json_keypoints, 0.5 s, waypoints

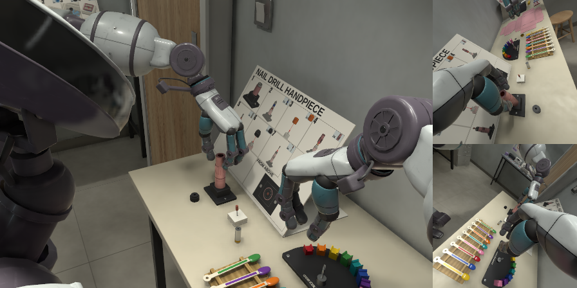R 543 -64 196, 1 0 -100, 0 100 0, 17, tips 21 39 153, 34 77 155, 9 77 154. L 607 286 117, -3 1 -100, -39 92 2, 32, tips 21 -32 153, 34 -84 155, 9 -84 155. Camera 155 -376 628, 48 72 -51, 84 -55 1
{"right": {"points": [542.1, -63.8, 316.3, 543.0, -82.8, 196.4, 542.9, -45.7, 196.3], "thumb": [21.3, 39.4, 153.3], "index": [33.9, 76.8, 154.5], "middle": [8.6, 77.2, 154.4]}, "left": {"points": [610.5, 285.0, 237.3, 597.2, 309.7, 117.8, 617.4, 261.8, 117.0], "thumb": [21.5, -31.8, 153.4], "index": [34.0, -84.0, 154.8], "middle": [9.1, -84.4, 154.8]}}

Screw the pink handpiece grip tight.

{"right": {"points": [541.9, -63.2, 316.4, 542.9, -82.5, 196.5, 542.7, -45.2, 196.3], "thumb": [21.4, 39.2, 153.3], "index": [33.9, 77.6, 154.6], "middle": [8.6, 77.6, 154.4]}, "left": {"points": [608.4, 284.4, 238.6, 584.9, 298.4, 118.9, 628.5, 270.1, 118.3], "thumb": [21.7, -31.4, 153.7], "index": [34.0, -84.1, 153.9], "middle": [9.1, -84.3, 154.8]}}
